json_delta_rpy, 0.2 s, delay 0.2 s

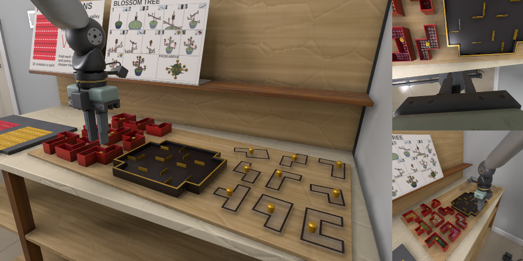R 417 -111 127, 0 -1 -100, -6 -100 1, 24. Base. Camera -8 -549 346, 86 38 -33, 41 -91 1

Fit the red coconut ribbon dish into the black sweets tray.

{"arm": {"position": {"x": 27.2, "y": 25.7, "z": -12.2}, "rotation": {"roll": -0.3, "pitch": 0.0, "yaw": -0.3}}}
